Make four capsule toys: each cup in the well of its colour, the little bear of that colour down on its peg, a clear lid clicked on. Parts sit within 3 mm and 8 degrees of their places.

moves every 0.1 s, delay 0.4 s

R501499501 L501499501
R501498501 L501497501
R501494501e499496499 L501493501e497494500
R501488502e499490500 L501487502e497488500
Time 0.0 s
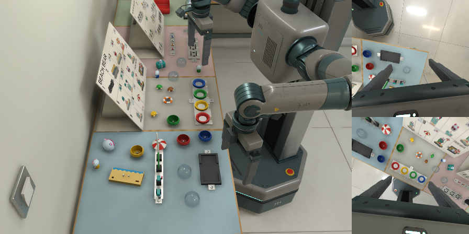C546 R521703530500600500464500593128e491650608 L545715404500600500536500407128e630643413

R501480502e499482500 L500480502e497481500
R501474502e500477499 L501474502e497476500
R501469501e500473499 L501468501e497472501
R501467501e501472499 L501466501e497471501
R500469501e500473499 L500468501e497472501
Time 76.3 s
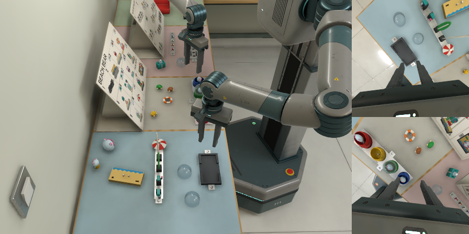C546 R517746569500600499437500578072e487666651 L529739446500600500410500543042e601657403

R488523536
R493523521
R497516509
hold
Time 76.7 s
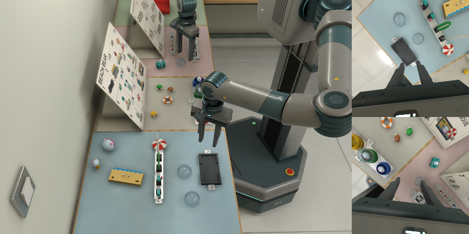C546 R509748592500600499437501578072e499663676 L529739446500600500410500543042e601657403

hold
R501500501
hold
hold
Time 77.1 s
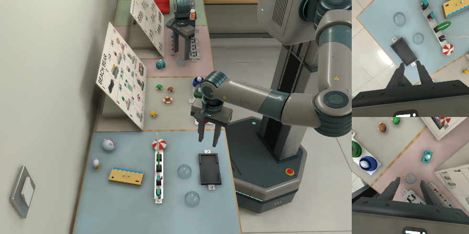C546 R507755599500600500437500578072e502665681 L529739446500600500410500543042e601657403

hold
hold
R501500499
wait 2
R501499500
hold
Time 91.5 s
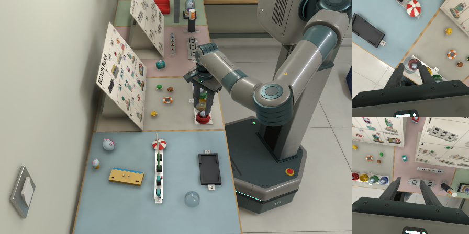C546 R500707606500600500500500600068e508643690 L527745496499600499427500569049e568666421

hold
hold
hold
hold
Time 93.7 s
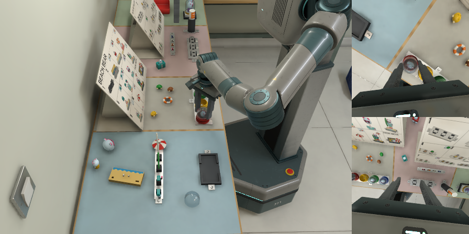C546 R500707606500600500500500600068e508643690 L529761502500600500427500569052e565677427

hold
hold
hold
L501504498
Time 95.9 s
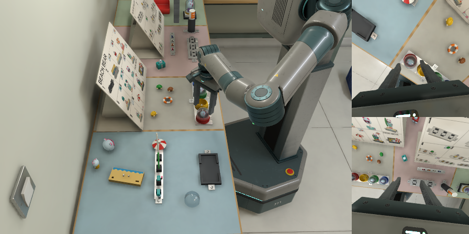C546 R500707606500600500500500600068e508643690 L529749502499600500427500569068e564669425

hold
B503503498
B511510492
L501500499 B523520483
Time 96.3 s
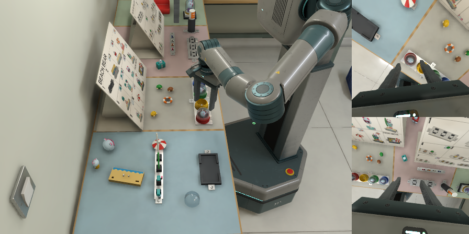C546 R500707606500600500500500600068e508643690 L529745502500600500427500569068e563668425

B533529476
B540535471
B543538470
B540536471
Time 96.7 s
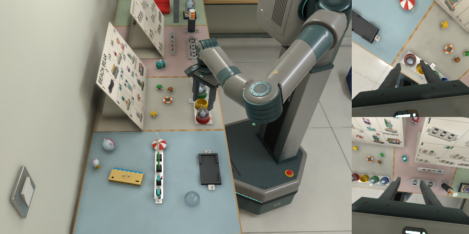C546 R499706605500600499502501600068e508643688 L525745499499600499429500571068e557668421

B533530475
B524521482
B512510491
hold
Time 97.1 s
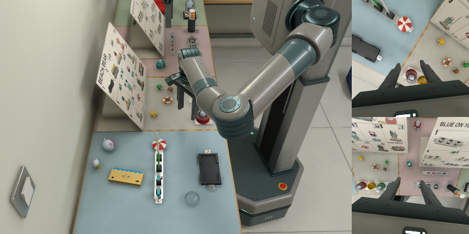C546 R490707593500600500511500599068e508643677 L507746486500600500435500576068e534668407

hold
L502498501500500500500
hold
hold
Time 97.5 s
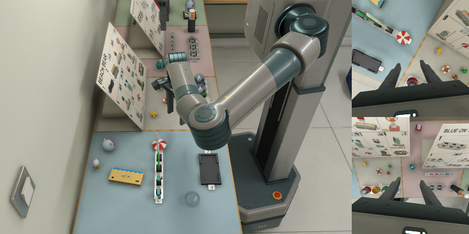C546 R487707590500600500514500599068e508643673 L501746483500600500438500579068e524668403

hold
L501499500
hold
hold
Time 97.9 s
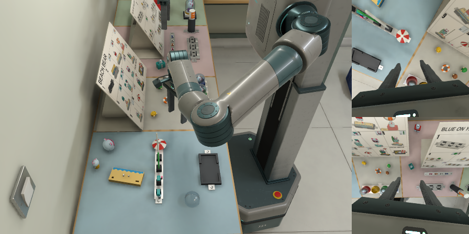C546 R488707591500600500514500599068e508643673 L501745484500600500438500579068e524668403

hold
R501499499
hold
hold
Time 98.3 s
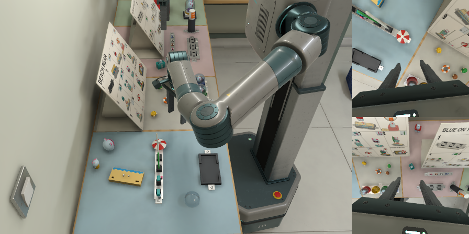C546 R488707591500600500514500599068e508643673 L501745484500600500438500579068e524668403

L494499495500496500500
L484499489500489500479
L468499480501477499500
L455500473502466499500
L446500467503455499500
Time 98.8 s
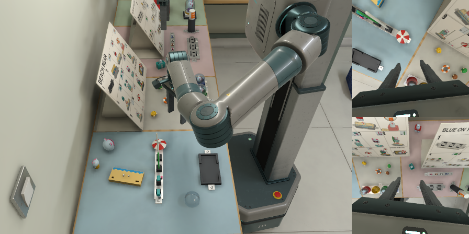C546 R488707591500600500514500599068e508643673 L501745484500600500438500579068e524668403

L441500465503447499500
L441499464503442499500
L442499465503440500500e499503502
L443499466503440501500e497503504
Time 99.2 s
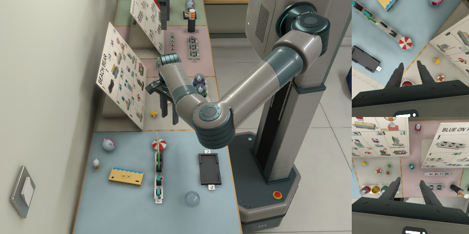C546 R488707591500600500514500599068e508643673 L490745477501600501419500559047e527668400

L443499467503440502500e495502506
L444499467503440502500e492503509
L443499466502440502500e490503512
L441500465502440503500e485503517
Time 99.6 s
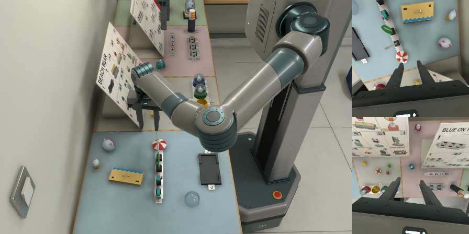C546 R488707591500600500514500599068e508643673 L470745466500600506400501496047e527669400

L438501464501440504500
L440506464501443504500
L444514466501449504500
L457521473500459503500
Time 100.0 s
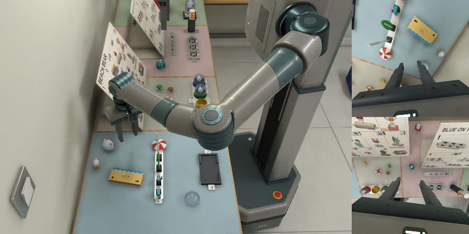C546 R488707591500600500514500599068e508643674 L453745456496600507420501440047e525669402

L473525482499471503500
L486520491499483502500
L495511496499492502500
hold
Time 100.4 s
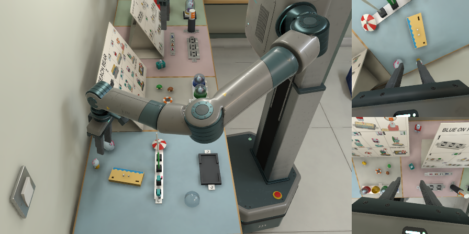C546 R488707591500600500514500599068e508643673 L433747444489599504474501403047e519671410

hold
L502500500
hold
L502502500500501500500
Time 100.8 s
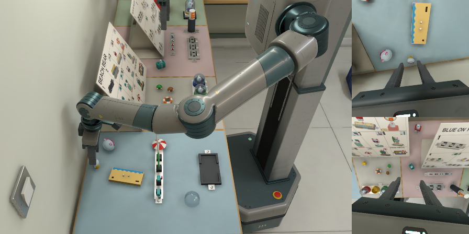C546 R488707591500600500514500599068e508643674 L425754439487599500501501400047e516674416

L502510498500504500500
L503518498500505500500
L503520498500505500500
L502517499
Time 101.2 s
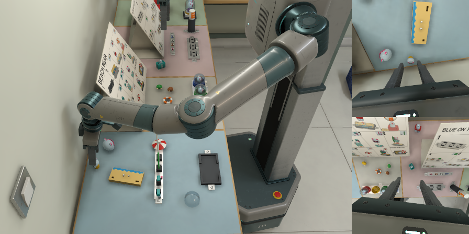C546 R488707591500600500514500599068e508643674 L425755439486599500501500400047e516675416

hold
hold
hold
L501499500500500500474
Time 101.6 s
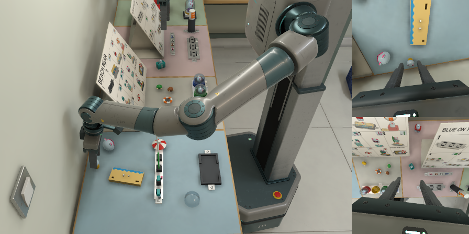C546 R488707591500600500514500599068e508643674 L426760439486599501497500400047e516677417

hold
hold
hold
hold
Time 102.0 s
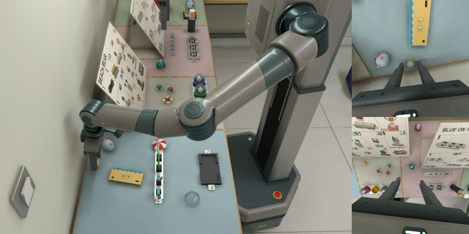C546 R488707591500600500514500599068e508643674 L426762439486599501496500400047e516679418

hold
hold
hold
L502499500
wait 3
L502488499e499492498
L502476499
L503459500500503500500
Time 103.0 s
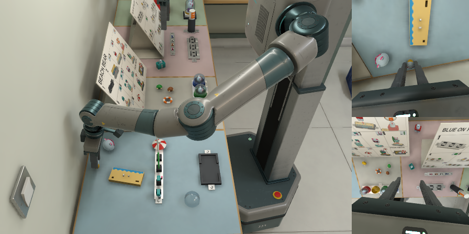C546 R488707591500600500514500599068e508643674 L426762439486599501496500400027e516679418

L506450503500507500500
L516450512500515500500
L529457523500523500500
L544471536500532499500e516488476
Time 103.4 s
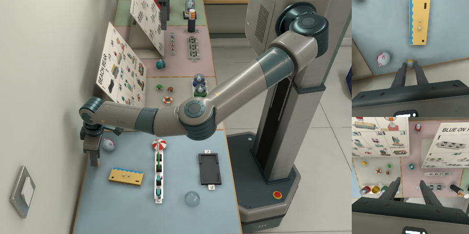C546 R488707591500600500514500599068e508643674 L426758439486599501495500400027e516677417

L555482545501540499500e517493477
L563492551501546499500e517498480
L566497553501551499500e514502485
L567500553500554499500e510502490
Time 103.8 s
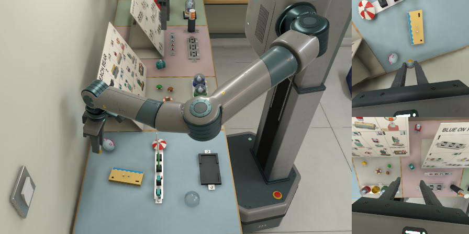C546 R488707591500600500514500599068e508643674 L433741445486599503473499404027e520669408

L567500553500556499500
L567500552500557499500
L566500551500558499500
L566500550501558499500
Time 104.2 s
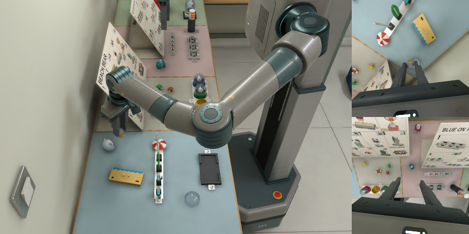C546 R488707591500600500514500599068e508643674 L454739462489599510426499433027e526668401

L565500550501558499500
L566501551500558498500
L566500551500558499500e478501526
L566500551500557499500e474501532
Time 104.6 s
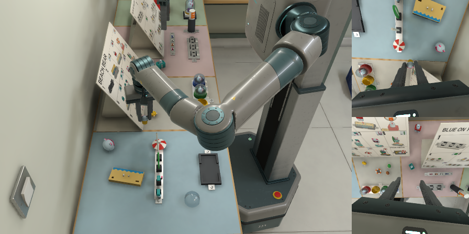C546 R488707591500600500514500599068e508643674 L473739477496599513401499484027e526668401

L567500550500555499500e472502537
L567500549500551499500e471505544
L565500548500547499500e470506550
L560502545500541499500
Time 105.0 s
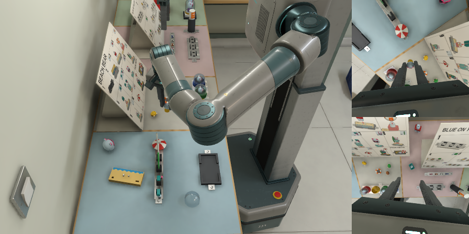C546 R488707591500600500514500599068e508643673 L494740494506599512413499549027e522670406

L553506539500534499500
L540510530501525500500
L528512519501517500500
L516510510501509500500
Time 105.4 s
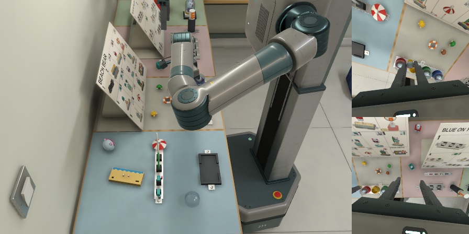C546 R488707591500600500514500599068e508643673 L518740513512599505460500592027e510671425

hold
hold
hold
hold
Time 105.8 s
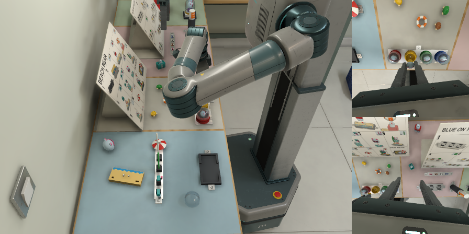C546 R488707591500600500514500599068e507643673 L529744521513599502483500599027e506675436

L500509498
L499519497
R501499499 L499528497
L499531498
L501527499
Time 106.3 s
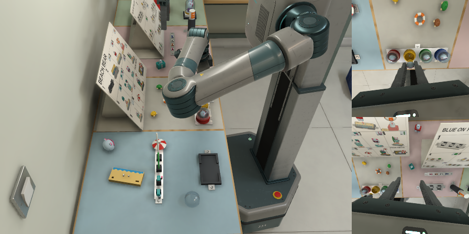C546 R488707591500600500514500599068e508643673 L529744521513599502484500599027e505676437

L501521499
L501514500
L501510500
L501508500
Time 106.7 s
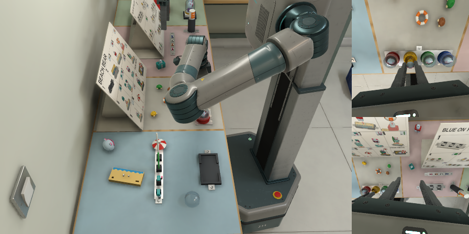C546 R488707591500600500514500599068e508643673 L529755521514599502484500599027e508682436

L501506499
L501504499
hold
hold
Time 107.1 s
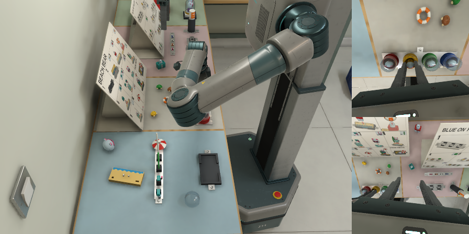C546 R488707591500600500514500599068e508643673 L529759521514599502484500599027e509684436

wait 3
L501500499
hold
hold
L501500499500501500515
hold
hold
L501500500500500500500
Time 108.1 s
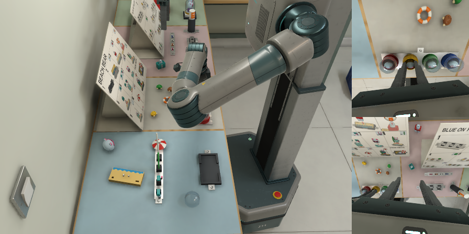C546 R488707591500600500514500599068e508643673 L529760521514599502484500599027e509685436

L501499500
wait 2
L501488499
L501476496500499500500
L499465484500497501500
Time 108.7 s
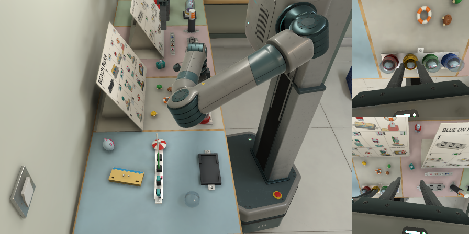C546 R488707591500600500514500599068e508643673 L528760521514599502484500599042e509685436

L497463469500496501530
L495470448500494502500
L493480432499493502500
L492490421499491502500
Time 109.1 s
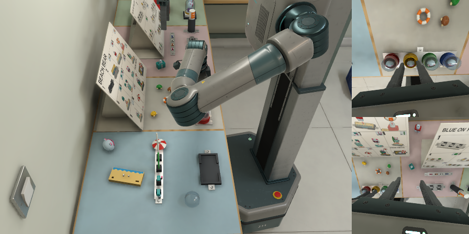C546 R488707591500600500514500599068e508643673 L528754520513599502483500599042e508681434

L491495417499490502500
L491498416499489502500
L491499416499489503500
L491500416498489503500
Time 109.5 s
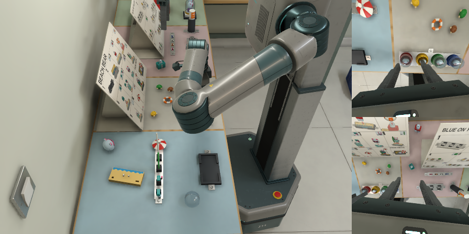C546 R488707591500600500514500599068e507643673 L526746503511599503477500597072e513674420

L491499415498488503500
L490499415498488503500
L490499415498488503500
L490500415498489503500
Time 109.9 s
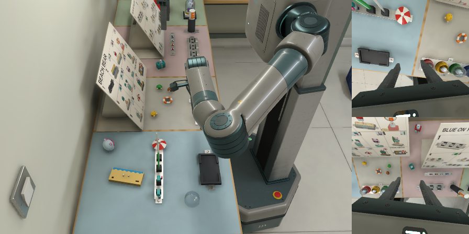C546 R488707591500600500514500599068e508643674 L522746472508600504463499593072e539666389

L491500415498489503500
L491501415498490503500e556483481
L491502416498490502500
L491509424498491502500
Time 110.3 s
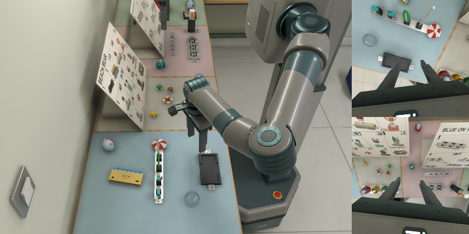C546 R488707591500600500514500599068e508643673 L518746443504600503451500587072e564660374

L493516435498493502500
L496523455498495502500
L498524473
L499518488498498501500
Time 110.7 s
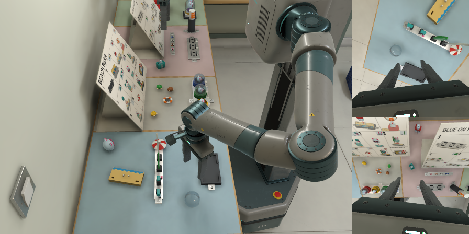C546 R488707591500600500514500599068e508643673 L515747416502600502441499581072e581655369

hold
hold
hold
hold
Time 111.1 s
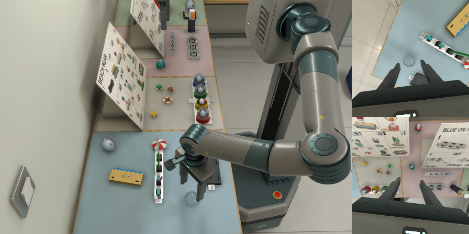C546 R488707591500600500514500599068e508643673 L514755403500600501438500578072e585657368

hold
hold
L501499502
hold
hold
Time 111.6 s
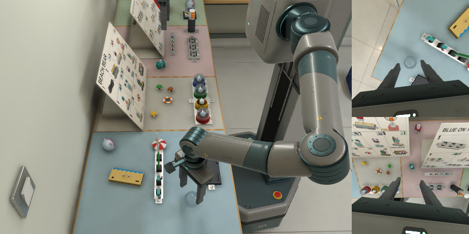C546 R488707591500600500514500599068e508643673 L514755403500600500437500578072e585657368

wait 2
L503508500
L506517501
L506525501
L504526500
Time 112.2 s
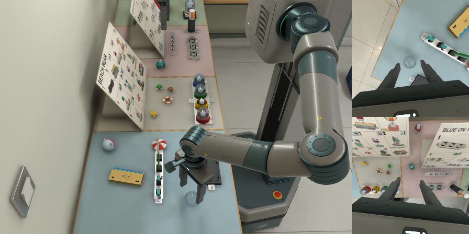C546 R488707591500600500514500599068e508643673 L514755403500600500437500578072e585657368

L502523500
L501518500
L500511501
hold
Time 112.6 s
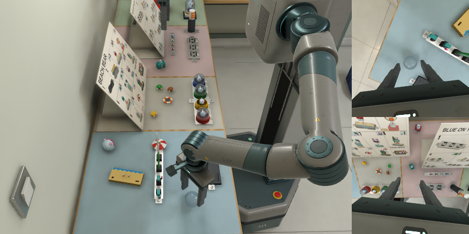C546 R488707591500600500514500599068e508643673 L515761404500600500437500578072e584659368

hold
L501499500500500500472
hold
hold
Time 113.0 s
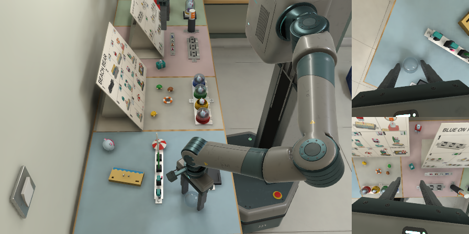C546 R488707591500600500514500599068e508643673 L515767404500600500437500578072e583662369

hold
hold
hold
L501488501
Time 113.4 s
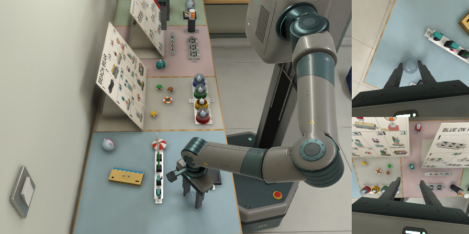C546 R488707591500600500514500599068e508643673 L515767404500600500437500578050e583662369

L501476501
L501461502
L501453506e506483497
L502453520e500484498
L504459537e489489501
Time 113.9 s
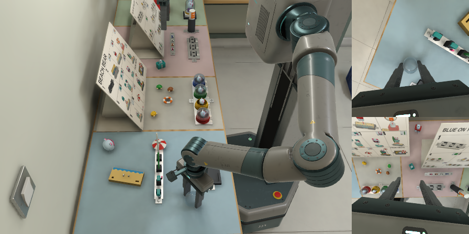C546 R488707591500600500514500599068e508643673 L515766404500600500437500578048e583662369

L505471556e476497504
L507481569e465503507
L508489577e455509511
L509495580e447511515
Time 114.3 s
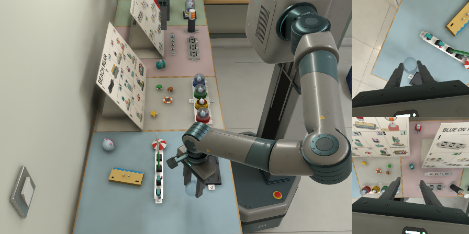C546 R488707591500600500514500599068e508643673 L515750409500600500437500578048e585656368

L509498581
L509499580
L510499580
L510499580
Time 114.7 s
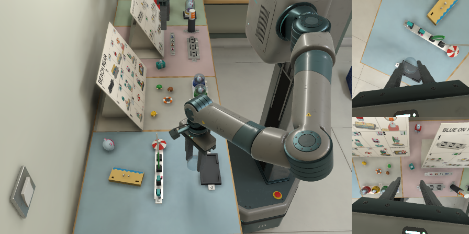C546 R488707591500600500514500599068e508643673 L517745429500600499437501578048e576657370

L511499580
L511499580
L512500580
L512499580e435522571
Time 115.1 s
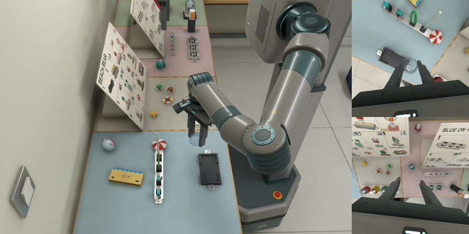C546 R488707591500600500514500599068e508643673 L520745456500600499437501578048e555662378

L512499580e440520576
L511499578
L511500573
L510500564
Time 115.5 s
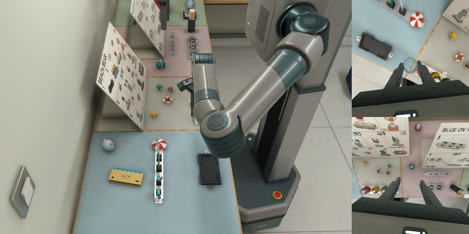C546 R488707591500600500514500599068e508643673 L523745486500600499437501578048e526673403

L509500550
L508500536
L506500521
hold
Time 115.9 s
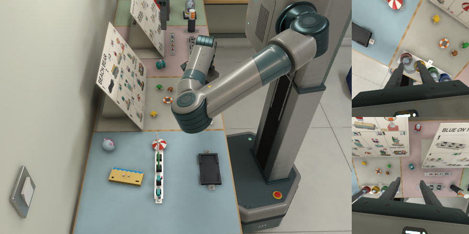C546 R488707591500600500514500599068e508643673 L526745509500600499437501578048e512677423

L502500502501500500500
hold
hold
hold
